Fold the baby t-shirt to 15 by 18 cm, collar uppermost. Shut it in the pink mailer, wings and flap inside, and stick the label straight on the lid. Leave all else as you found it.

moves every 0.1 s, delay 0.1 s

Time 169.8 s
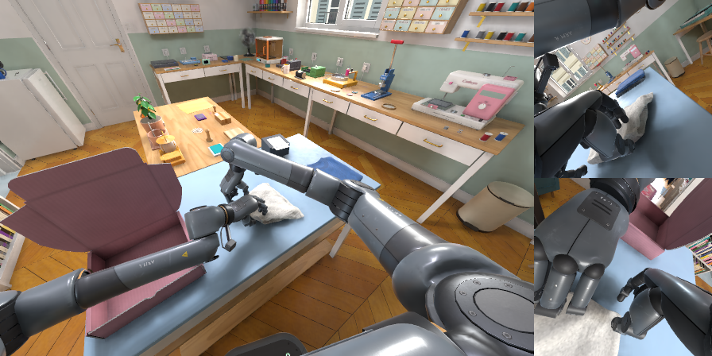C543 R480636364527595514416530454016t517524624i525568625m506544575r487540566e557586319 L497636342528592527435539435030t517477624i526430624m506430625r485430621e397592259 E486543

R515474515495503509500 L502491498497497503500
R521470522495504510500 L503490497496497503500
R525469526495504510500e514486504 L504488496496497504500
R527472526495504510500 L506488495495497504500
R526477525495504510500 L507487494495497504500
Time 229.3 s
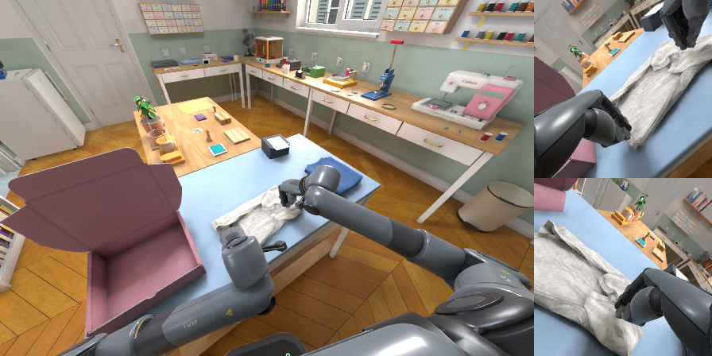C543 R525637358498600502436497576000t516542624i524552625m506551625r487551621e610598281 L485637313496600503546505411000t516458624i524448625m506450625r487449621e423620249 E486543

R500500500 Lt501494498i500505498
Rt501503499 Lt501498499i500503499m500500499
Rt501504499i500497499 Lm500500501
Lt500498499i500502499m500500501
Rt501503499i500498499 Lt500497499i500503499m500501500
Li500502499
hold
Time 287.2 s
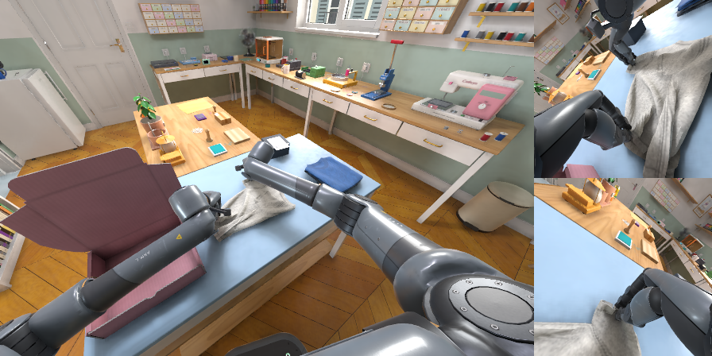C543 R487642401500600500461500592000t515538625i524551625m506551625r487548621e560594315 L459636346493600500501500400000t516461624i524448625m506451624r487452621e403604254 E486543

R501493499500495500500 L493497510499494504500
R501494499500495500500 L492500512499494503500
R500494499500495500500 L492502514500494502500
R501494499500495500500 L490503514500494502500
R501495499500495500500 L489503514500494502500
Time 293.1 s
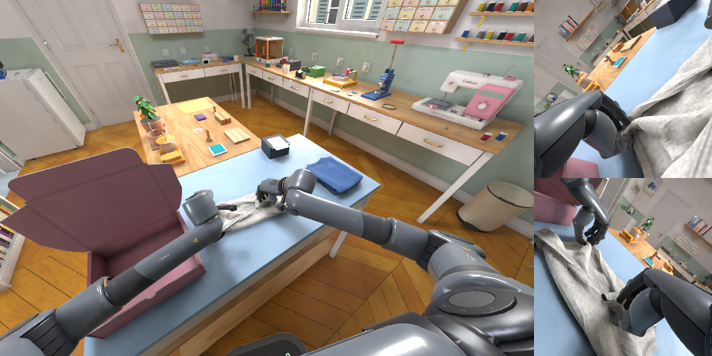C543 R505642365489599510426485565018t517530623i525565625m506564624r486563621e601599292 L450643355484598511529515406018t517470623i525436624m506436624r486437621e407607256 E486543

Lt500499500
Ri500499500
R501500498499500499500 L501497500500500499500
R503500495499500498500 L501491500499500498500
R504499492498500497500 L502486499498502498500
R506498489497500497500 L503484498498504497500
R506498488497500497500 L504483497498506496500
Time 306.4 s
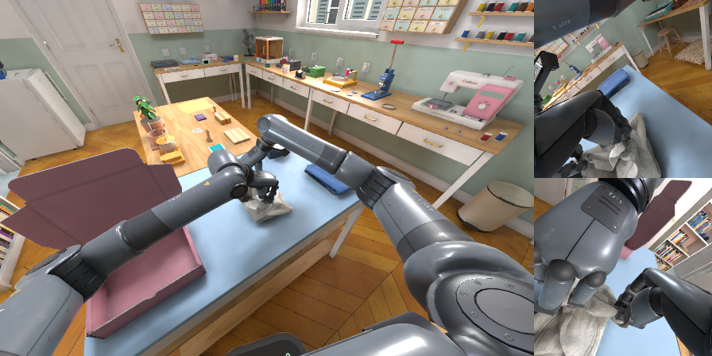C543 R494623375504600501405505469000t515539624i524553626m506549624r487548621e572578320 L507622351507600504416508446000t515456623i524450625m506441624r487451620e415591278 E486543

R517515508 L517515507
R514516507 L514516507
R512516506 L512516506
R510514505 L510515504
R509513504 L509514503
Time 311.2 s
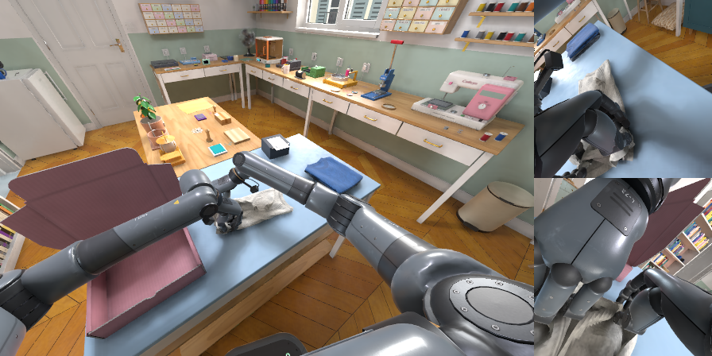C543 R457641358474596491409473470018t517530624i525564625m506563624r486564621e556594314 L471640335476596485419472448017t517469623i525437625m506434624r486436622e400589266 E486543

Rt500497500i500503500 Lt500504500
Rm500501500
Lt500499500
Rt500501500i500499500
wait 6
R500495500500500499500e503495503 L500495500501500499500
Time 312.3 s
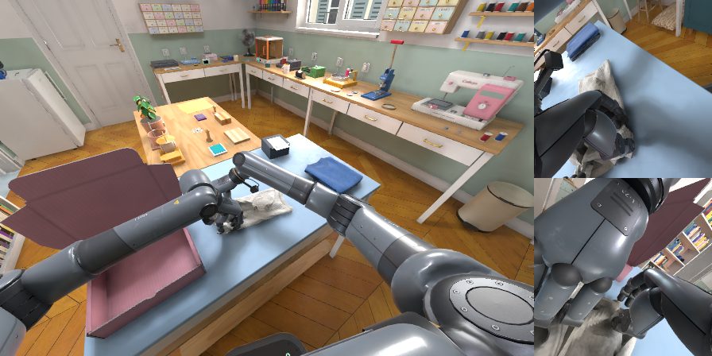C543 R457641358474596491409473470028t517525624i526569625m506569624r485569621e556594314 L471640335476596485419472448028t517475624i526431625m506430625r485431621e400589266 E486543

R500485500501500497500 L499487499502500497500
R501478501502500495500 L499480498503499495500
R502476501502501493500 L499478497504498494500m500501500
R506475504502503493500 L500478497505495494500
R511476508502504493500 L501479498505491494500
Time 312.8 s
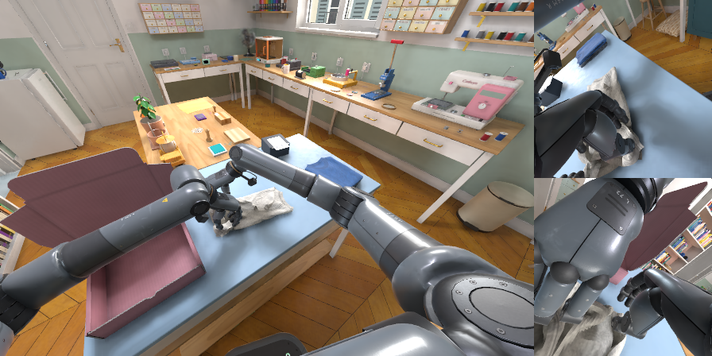C543 R458633359481598494407480470028t517525624i526569625m506569624r485569621e557589317 L471633334483598489418480446028t517475624i526431625m506430625r485431621e397588263 E486543

R517478511501505493500 L502481497505488494500
R523479515501505493500 L503483496506487493500
R528483518502505493500 L504486496506488494500
R530487519502505494500 L505489496505489494500e495503488
R530491519501504495500 L505493496505490495500
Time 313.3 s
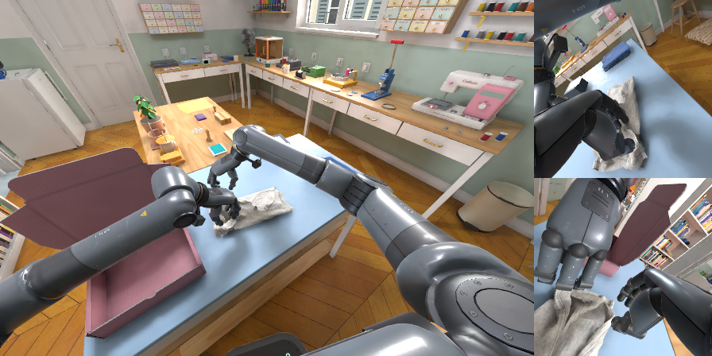C543 R469621366493600498403493478028t517525624i526569625m506569624r485569621e563582320 L473623333496600498430496429028t517475624i526431625m506431625r485431621e393589256 E486543

R527495518501503496500 L505497497504492496500
R520498513501502497500 L503499498503495497500
R509499506500501498500
L500500500500499500500
hold
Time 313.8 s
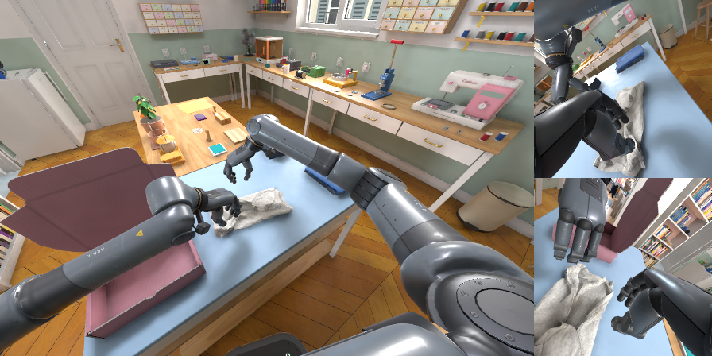C543 R481618374500600500401500483028t517525624i526569625m506569624r485569621e568579321 L475621332503600504439505421028t517475624i526431625m506431625r485431621e392592252 E486543

hold
R507500499500504500500t500494500i501506500m500506500r499506500e511499498 L499500503499497500500t500505500i500495500m500495500r500495500
R514501499500508500500t500488500i501511500m500511500r499511500e520500496 L497500507499494500500t500511500i501490500m500489500r499489500
R519501500500510501500t500484500i501516500m500516500r499513500 L496500510499492501500t500516500i501485500m500484500r499486500
R521501500500511501500t500482500i502517500m500517500r499515500 L496500512498490501500t500518500i502483500m500482500r499484500
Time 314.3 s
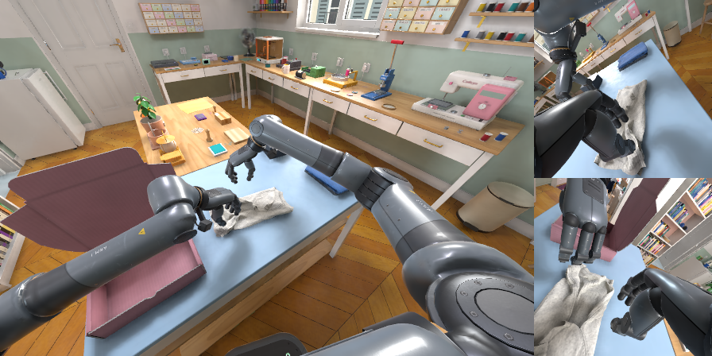C543 R484618374500600500401500489038t517520624i526574625m506574624r485575621e572578320 L475621333503600503443504418037t517480624i526426625m506427625r485426621e393592253 E486543

R522502499500512500500t500482500i502518500m500518500r498518500 L495500513498489501500t500518500i502482500m500482500r498483500
R522502499500513500500t500485500i501514500m500514500r499516500 L494501513498488501500t500518499i502482500m500482499r498482500
R523502499500515501500 L494501513498488501500t500515498i501487499m500486499r499488500
R524503499500516501500 L494501515498487501500t500509499i501493499r499492500
R523504499500516501500 L495501515498486501500r500496500
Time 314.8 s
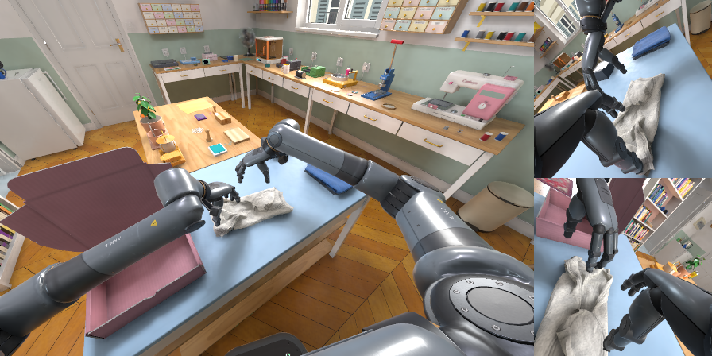C543 R495619373499600501401499513087t517495624i528598625m506598625r483598622e586580314 L472621340501600500462500408092t517507623i529398625m506399625r483400621e396593257 E486543

R522505499500517501500 L494502515497485501500r500497500
R520506498499517500500 L493502516497485501500
R519506497499517500500 L493502516497485502500
R518507497500516500500 L493504517497485502500
R517509496500514500500 L494506518497487502500
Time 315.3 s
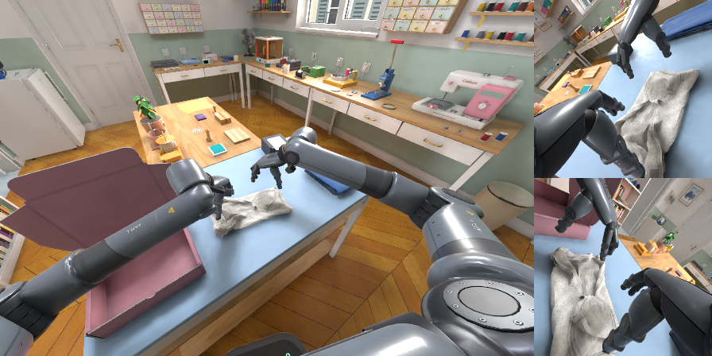C543 R507622372498600500410498544089t517494624i528599625m506599625r483599621e599581306 L468622348500600495489495401096t517511623i529398625m506396624r482396621e402594264 E486543

R516511496500512500500 L493508519497488502500
R515513496500512500500 L493510519497487501500
R513515497500512500500 L494512516497487501500
R510515497500512500500 L495512513497488502500
R507515498500511500500 L497512509497489502500
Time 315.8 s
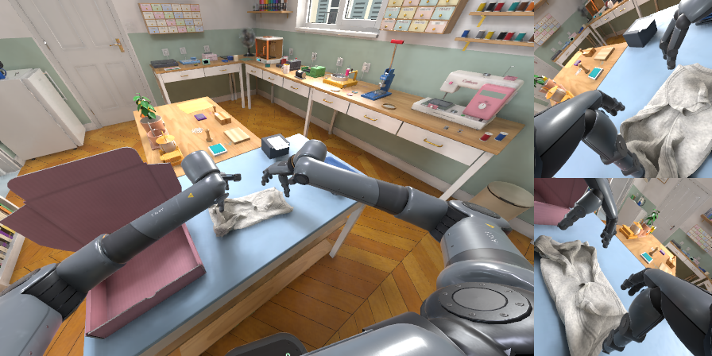C543 R516628370498600501424498565089t517494624i528599625m506599625r483599621e605583299 L464627358499599488514489402096t517511623i529398625m506396624r482396621e409594271 E486543

R503514499500509500500 L498512506498490501500
R501514499500505500500 L499513502
R500514499 L500512500
R500514499 L500512500500500500500
R500513500 L500512500
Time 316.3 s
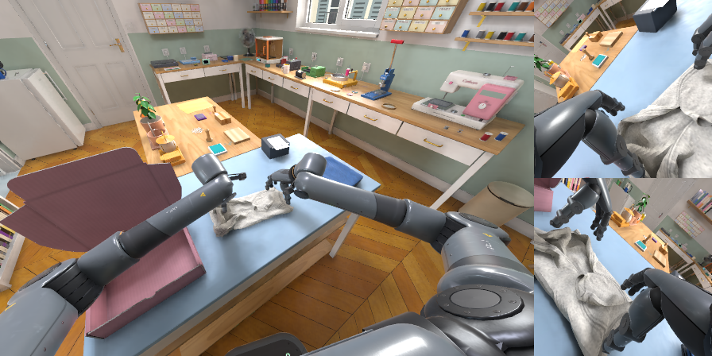C543 R518635370498600501433498574089t517494624i528599625m506599625r483599621e606588296 L463633361499599485527486405096t517511623i529398625m506396624r482396621e413596273 E486543

R500512501 L500511500
R500511500e499501500 L500511500
R500510500 L500510500
R500509500 L500508499
L500505499
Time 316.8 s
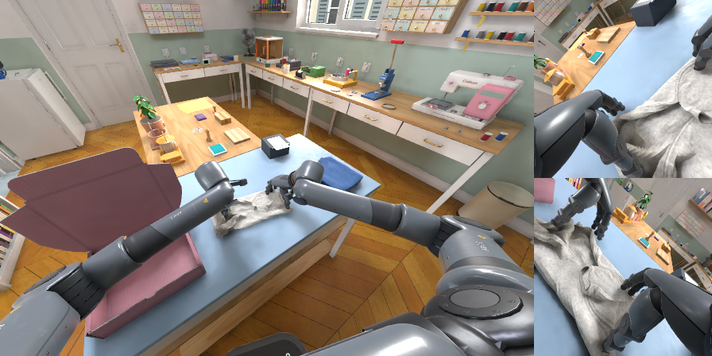C543 R518643370499600501433498574089t517494624i528599625m506599625r483599621e605590295 L463640361499599485527486405096t517511623i529398625m506396624r482396621e414598273 E486543

hold
hold
hold
L501500500502499501500t500502499i500496498m500497500r500497500
Rm500501500 L502501498505499501500
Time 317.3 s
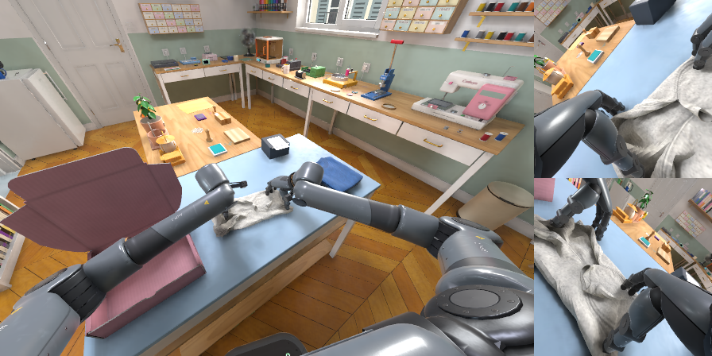C543 R518644370498600502433498574089t517494624i528599625m506599625r483599621e605590295 L463641361499599486527486405096t517511623i529398625m506396624r482396621e414598272 E486543

R500501500t500501500 L503502496506499501500
L502502496507499501500
L502502497507499501500
R500501500 L502502497506499501500
hold
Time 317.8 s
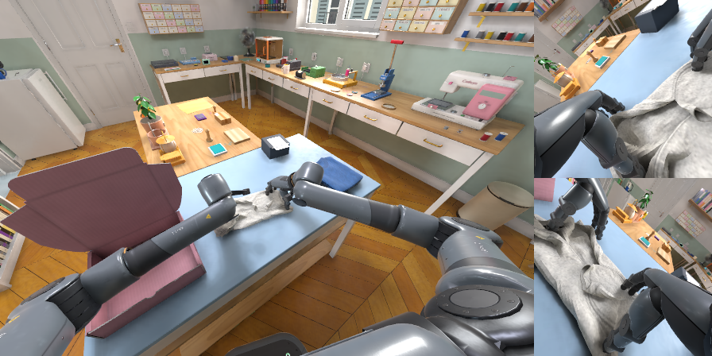C543 R518644370498600501433498574089t517494624i528599625m506599625r483599621e605590295 L465642360497600498529499404096t517513622i529398625m506393624r482393621e413601269 E486543

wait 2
Rt501501500
Ri500499500
L500500500t500488502i500504500m500506500r501506500
L500500499t500482502i499509500m500512500r501511500
L501500497500499500500t500483501i499510499m500513500r501511500
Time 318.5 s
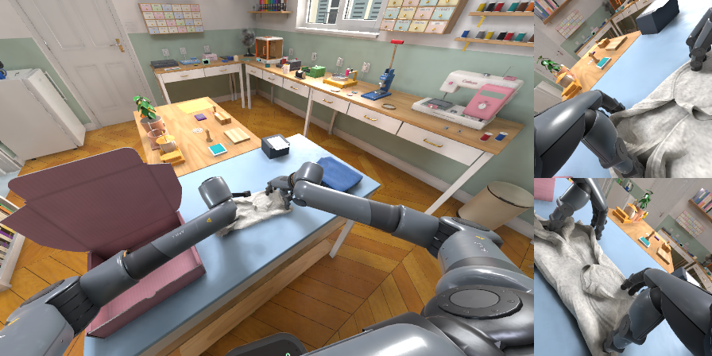C543 R518644370498600502433498574089t517494623i528599625m506599625r483599621e605590295 L465642359497600499529500404092t517507623i528401626m506396624r482396621e413601268 E486543

L501501497t500487500m500513500r501511500e498498500
L502501497t500494500i499506499m500513500r501512500
L501500498t500495500i499505500m500510500r501511500
L501500497i499506500m500505500r500504500
Rt500501501 L501500497i500501500m500499500r500505500
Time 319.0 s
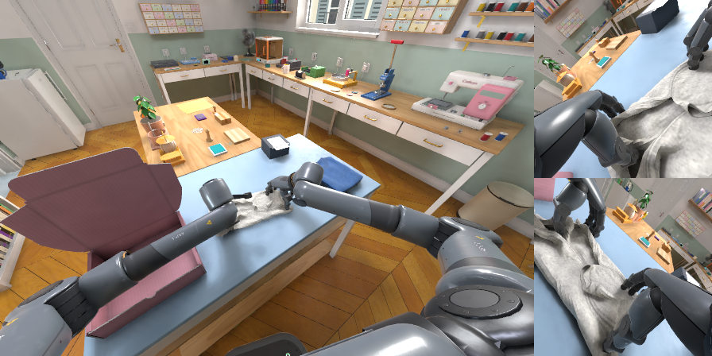C543 R518644370498600502433498574089t517494623i528599625m506599625r483599621e605591295 L465643358497600499530500405060t517490623i527413625m506416624r484414621e412601268 E486543

L501500497t500489499i500505500m500502500r500505500
L501500497t501481498i499509500m500505500
L501500497500499500500t501479497i499511499m500507499r500504500
L502500497t501489499m500506500r500505500
L502500497t500497500i500504500m500505500r501507500
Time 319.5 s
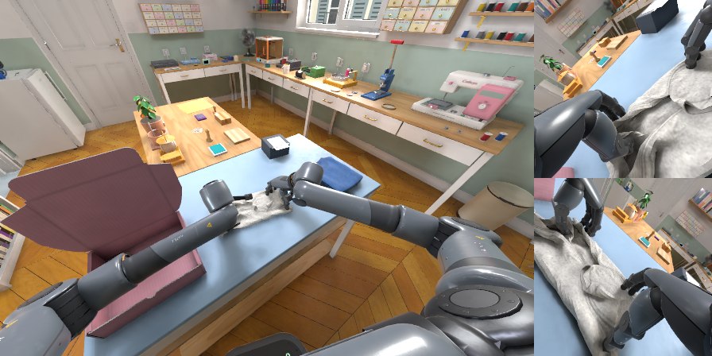C543 R518644370498600501433498574088t517495624i528599625m506599625r483599621e605591295 L466642356497600499531500405032t518471621i526424624m506421624r484420621e412602267 E486543

Rt500499499 L501501497t500502501m500504500r501507500
L501501497t499503501m500503500r501506500
Ri500499501 L501500497m500503500r500505500
L501500498t499503501
L501500498r500502500
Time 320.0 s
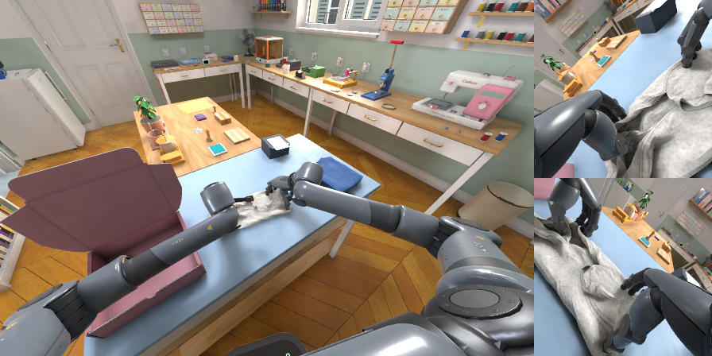C543 R518644370498600501433498574089t517494623i528599625m506599625r483599621e605591295 L467642354497600499531500405029t517472622i526426624m506427624r485430621e412602266 E486543

Rt499500500 L501500498r500502500
L501500499t500501500
Lt500501500
hold
Rt500501500i500500499
L500500500t500501500
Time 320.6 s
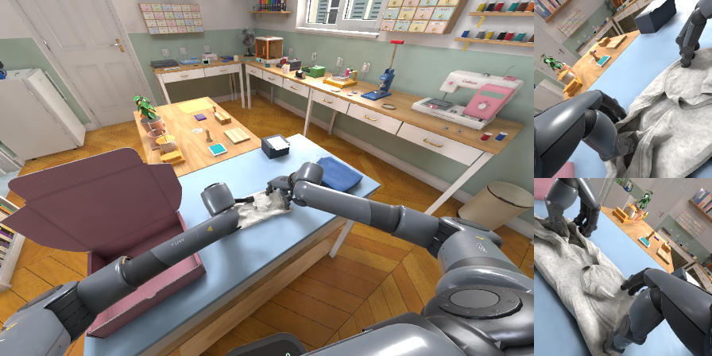C543 R518644370498600502433498574089t516494623i528599625m506599625r483599621e605591295 L467643354497600499531500405031t517475623i526426624m506427624r486432621e412603266 E486543

Rm500499500 L500501500
L500501499500499500500
R501501500 L500502499
L499501499
R502501501t501501501 L499501499
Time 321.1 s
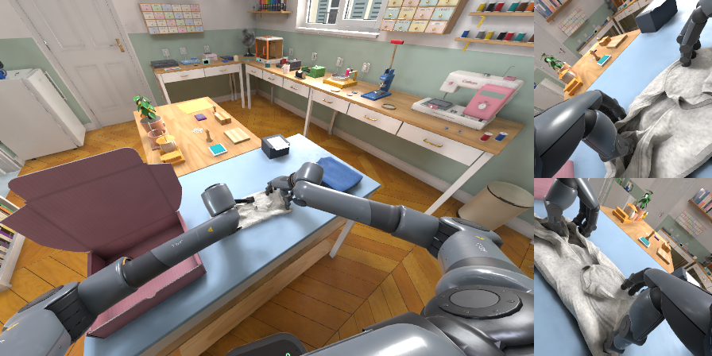C543 R518644370498600502433498574089t516494623i528599624m506599624r483599621e605591295 L467643353497600499532500405032t517475623i526426624m506427624r486432621e412603266 E486543

Rm500501500 L498500499
R503501502m500501500 L498500498
R505502502i500499501 L497500498
R506502503 L496500498
R507501503t499500500m500499500 L495500498
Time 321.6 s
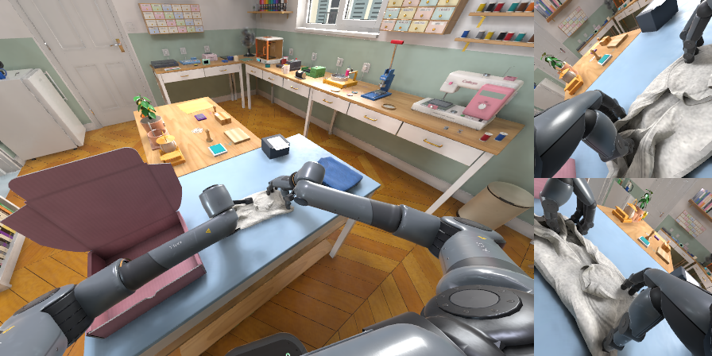C543 R519644371498600501433498574088t518495624i528599625m506600624r483599621e605590295 L466643353497600499532500405032t517475623i526426624m506427624r486432621e411603265 E486543

R508501504m500499500 L495501498
R509502504 L494501497
R509502505 L493500497
R509501505 L493499497
R510501505t498499499 L493500498
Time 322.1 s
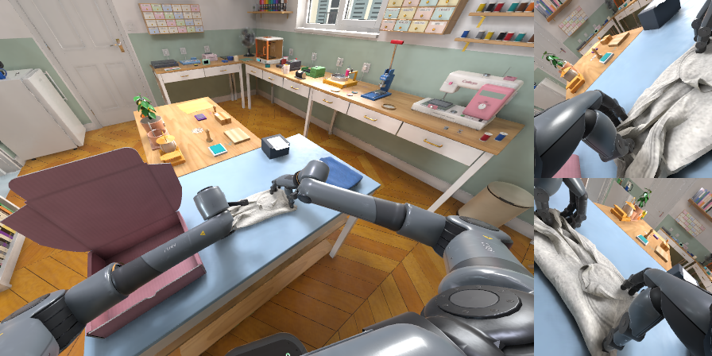C543 R523644372498600501433498574088t518495624i528599625m506599624r483599621e607589295 L463643351497600499532500405032t517475623i526426624m506427624r486432621e409603263 E486543

R510502505 L493501498
R509501504 L493500497
R508501504i500499500 L493500497
R508501504 L494500498
R506501503t501500500 L496500499
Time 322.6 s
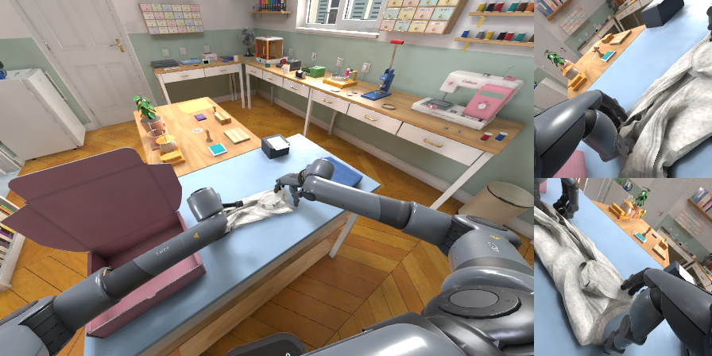C543 R527644374498600502432498574089t516494623i528599625m506600624r483599621e608587294 L459643349497600499532500405032t518475623i526426624m506427624r486432621e406603260 E486543

hold
Rm500499501 L499500500
hold
Ri500500499
hold
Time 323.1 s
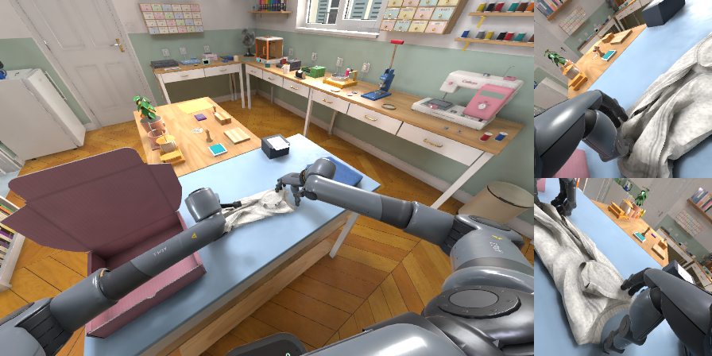C543 R528644375498600502433497574089t517494623i528598625m506599625r483599621e609586294 L458643349497600499532500405032t517475623i526426624m506427624r486432621e406603259 E486543

R501499500t500505501i500498500m500497500r500498500 L500498500
R501490500t500511500i499492500m500492499r501492500 L500492500500501500500t500502500r500499500
R500481501500499500500t500513500i499487500m500489499r501489500 L500484500t500503500r500496500e496493504
R498476501500498500500t500511500i499487500m500488500r501489500 L501479499500501500500t500504500m500499500r500495500e495491505
R498476501500496499500t500511500i499487500m500488500r501489500 L501478498500503500500
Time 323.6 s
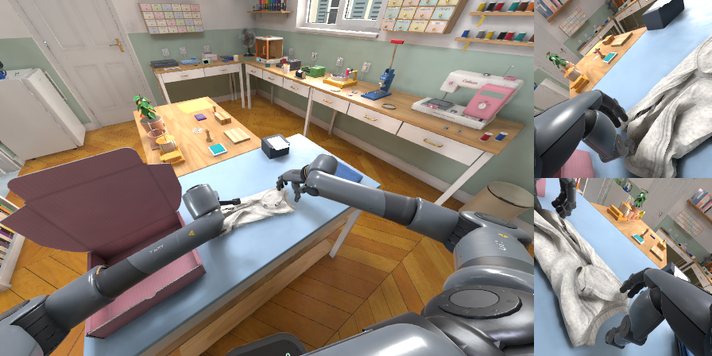C543 R528639375498600502432497573068t517505624i527588624m506590624r484590621e609584294 L458638349497600499531500405034t517477623i526426624m506427624r485430621e405601260 E486543

R498478503500491499500t500512500i499487500m500488500r501489500 L502480498500507500500
R495478504500486500500t500511500i499488500m500488500r501489499 L504481498501510499500
R493479506499483500500t500510500i500495500m500490500r501489499 L507481496501513499500
R491480508499482499500t500502500i500496500m500495500r500495500 L510482494501514499500
R487482510500482499500t500502500m500497500r500496500 L513483493501514499500
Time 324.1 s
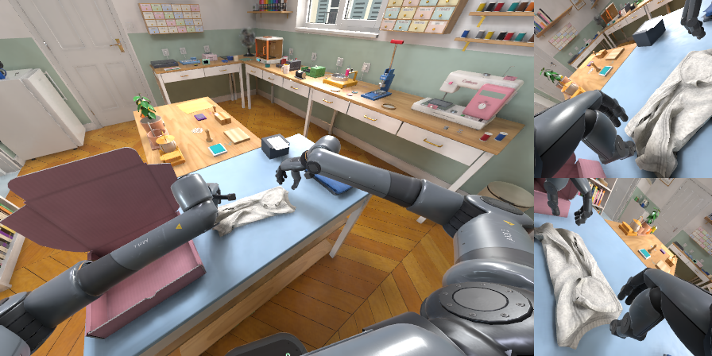C543 R526627377499600501417499556036t517520624i526572624m506573624r485573621e609578299 L461628347498600501514501401037t517480623i526427624m506427624r485427621e401597260 E486543

R485484511500483500500i500499500m500499500 L516486491501515499500
R484487512500484500500t500508499i500496500m500497500 L518488490501514499500
R483489512500484499500t500502500i500499500m500499500 L519490490501513499500
R483492512500485499500t500508498i500495499m500497499 L520492490500512499500
R483494512500487500500t500498500i500502500m500501500 L519495490500511499500
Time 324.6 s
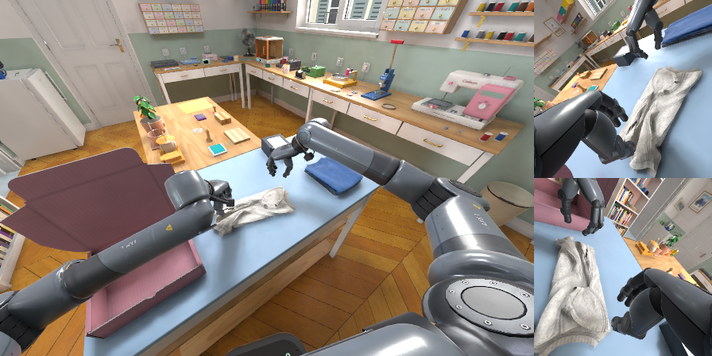C543 R517620383500600500404500527029t517525623i526569624m506570624r485571621e598576309 L470621343500600503488503401037t517480623i526427624m506427624r485427621e399595260 E486543

R484497511500489500500 L517497492501510500500
R487498508500491500500 L514499493500507500500
R493499504 L508499496500504499500
hold
L500500500
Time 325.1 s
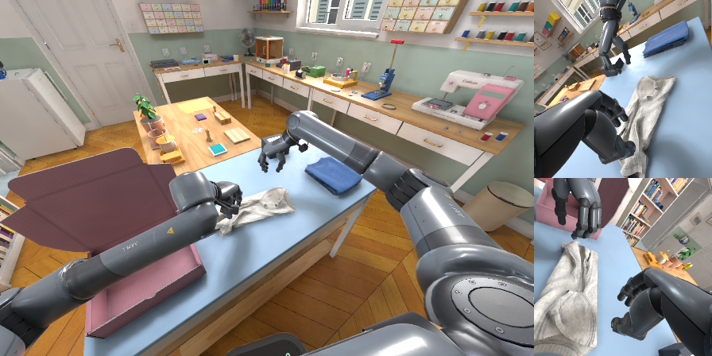C543 R511618388500600499401500512031t517523623i526571624m506571624r485571621e586576316 L477620339501600503475503403037t517480623i526427624m506427624r485427621e400595261 E486543

hold
hold
L500500500
R500500501
R501500501
hold
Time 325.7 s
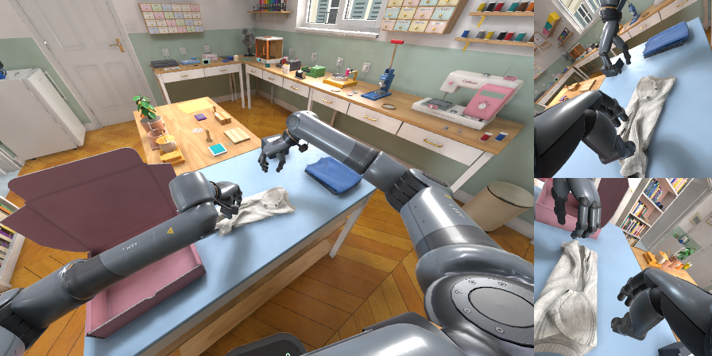C543 R511618388500600500401500512031t517523623i526571624m506571624r485571621e586576316 L477620339501600503475503403037t517480623i526427624m506427624r485427621e400595261 E486543

hold
R500500500500499500500 L502500500r500501500
R501500499500497500500t500502500i500499500r500498500 L512500503500504500500t500496500i500504500m500504500r500504500
R502499498500496500500t501508499i500496500m500498500 L522500507500507500500e511496517
R503500498500495500500t500502500i500499500m500499500 L529500510500509501500t500500501i500501500m500501500
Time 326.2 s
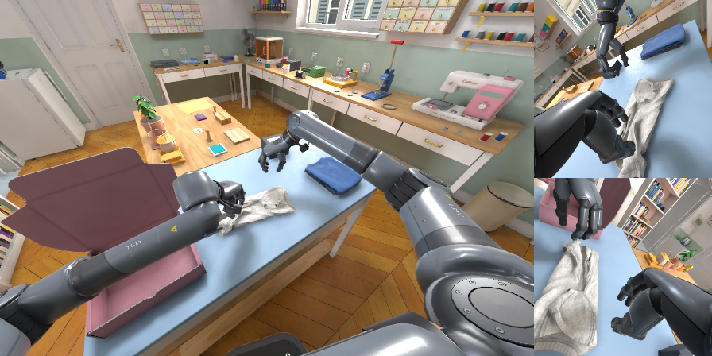C543 R512618388500600500400500510030t517524623i526570624m506571624r485570621e586576316 L481620340501600503471503404033t517478623i526428624m506428624r485429621e401595262 E486543

R504501499500493500500t500508498i500496499m500497499 L533500511499511501500t500495500i500502500m500501500
R504501498500492500500t499497501i500501500m500499500 L536500511499513500500t500499500
R504501497500492501500 L537501511500514499500t500494499i500503500m500502500
R505502498500492501500t500495501m500501501 L537501512500515500500t501487496i499508498m500505499
R505504497500491500500 L537501513500516500500t500499500i500501500m500500501
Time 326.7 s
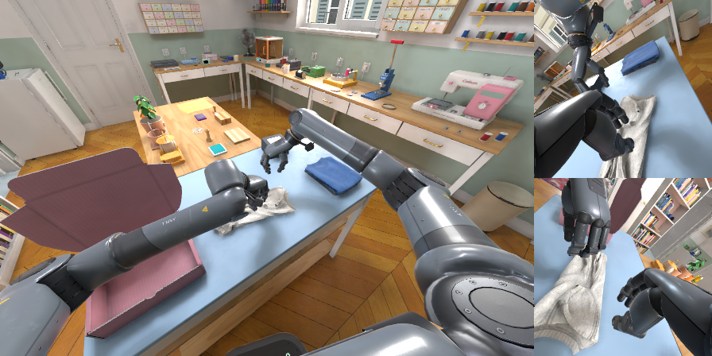C543 R514619387499600500400499496026t516526624i526569624m506569624r485569621e585576316 L499620346500600501450501413026t517473623i525432624m506431624r485431621e411593274 E486543

R505504498500490500500 L536502513500516499500t500505502i500498501m500499501
R504504497500489500500 L534503512500517499500t499508502
R505505497500489500500 L531503511500518500500
R505506497500490501500 L527504511500517500500i500499500
R505510497500493501500 L524508511499512500500t500501500
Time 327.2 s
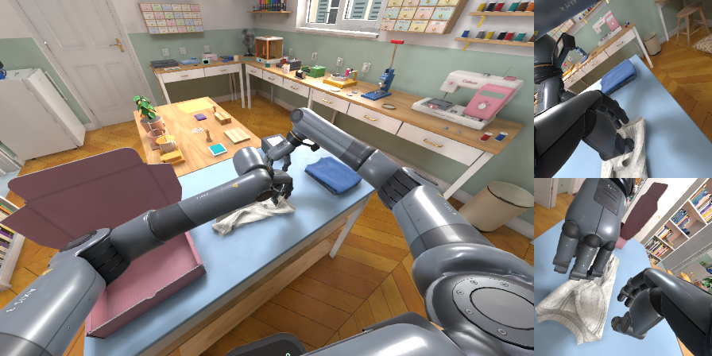C543 R517622385498600500403498477028t517524623i526569624m506569625r485569621e583576317 L518622353500600500425500433027t517475623i525431625m506431625r485431621e425588285 E486543

R506515498500496500500 L521513511499508500500
R506520498499497500500e499503499 L518519510500506501500
R506523498499498501500 L515523508500504501500
R504523498500498501500 L510524505499503500500
R502522499 L505521502500503500500
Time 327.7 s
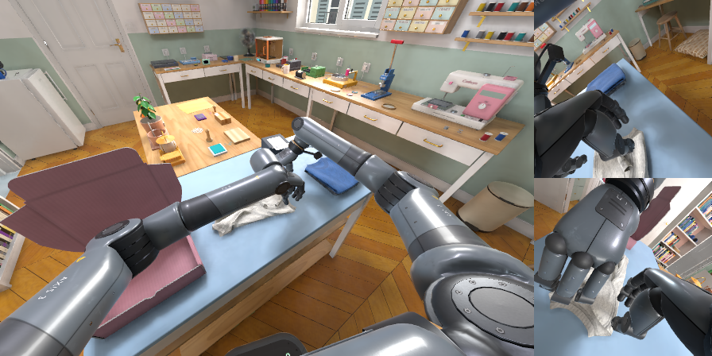C543 R519630384497600499405497470028t517524623i526569624m506569625r485569621e582578317 L527630358498600499417497444028t517475623i526431625m506431625r485431621e438586290 E486543

R500519500 L502519500
R499517500500500500500 L500517500
R499515499 L500515500500500500500
R500514499 L500514500
R501512500 L500512499
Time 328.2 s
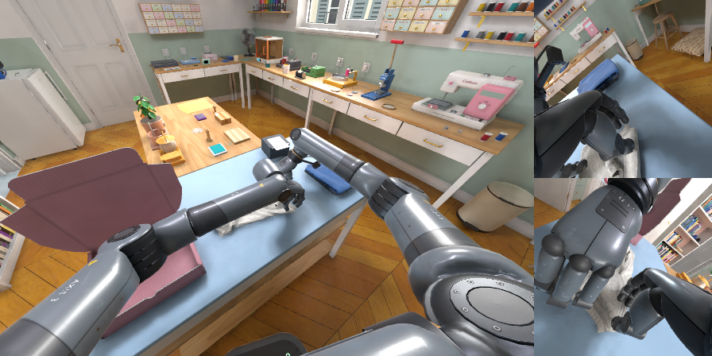C543 R520641384496600499405496469028t517524623i526569624m506569625r485569621e579582316 L528641359498600498416497446028t517475623i526431625m506431625r485431621e441589289 E486543

R500510500 L499510500
L500506500
R500503500
hold
hold
Lt501500500
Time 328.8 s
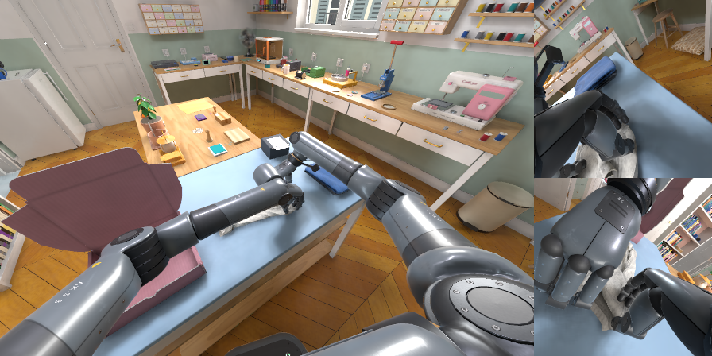C543 R520644384496600499405496469028t517524623i526569624m506569624r485569621e578584317 L528644360498600499416497446028t516476623i526431625m506431625r485431621e442591289 E486543

Ri500501501
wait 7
Ri500502500 Lt502499501
Lm500499500
hold
hold
Lt501500500
Rt500502500i500499500m500498500r500498500 Lt501495500i500503500m500502500r500503500
Rt500504500i500496500m500495500r500495500 L499503500501500498500t500493499i499506500m500505500r500506500
Rt500504500 L499503500502500496500
Rt500504500i500496500m500495500r500495500 L499503500502500496500t500493499i499506500m500505500r501506500
Rt500504500i500495500m500495500r500495500 Li499506500m500505500r501506500
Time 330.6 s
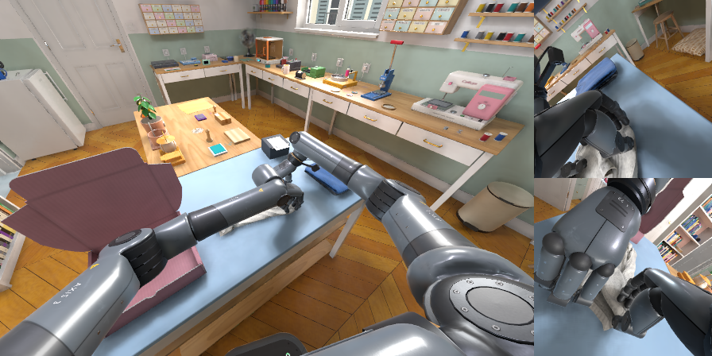C543 R519644384496600499405496469022t517527623i525567625m506566625r486565621e578584317 L528644359500600500416500446020t517471624i525436625m506434625r486436621e441592288 E486543

Rm500495500r500495500 Lt500496500i499506500m500505500r501506500
R502503501t500504500i500495500m500495500r500495500 Lt500496500i499507500m500505500r501506500
Rt500504500i500495500m500495500r500495500 Lt500495500i499507499m500505500r501506500
R502504501t500504500i500495500m500495500r500495500 Lt501494500i499508499m500505500r501506500
Rt500504500i499494500m500494500r500495500 Lt501498500i499508499m500505500r501506499
